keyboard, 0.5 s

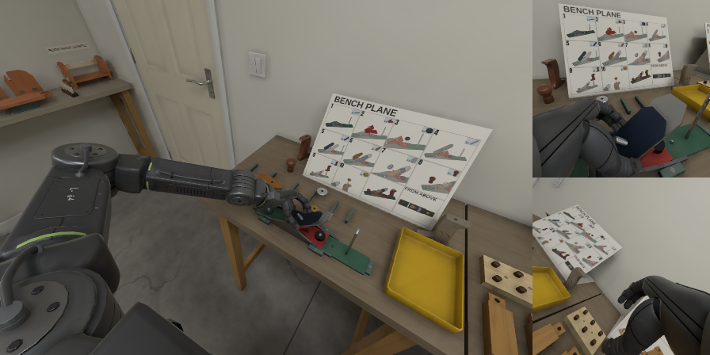R 529 333 65, 11 91 40, 25 -42 87, 52, tips 11 7 104, 18 72 105, 3 72 105, -8 31 50, -17 32 45. L 99 470 352, 55 74 -39, -57 -2 -82, 46, tips 13 -9 105, 20 -68 105, 5 -68 106, -9 -36 47, -18 -35 43. Base. Camera 1375, 0 67 74, 100 0 0

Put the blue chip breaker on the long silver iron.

R> x1 L> z12 thumb -1 9 0 index 0 -8 0 middle 0 -9 0 ring 0 -1 3 little 0 0 2
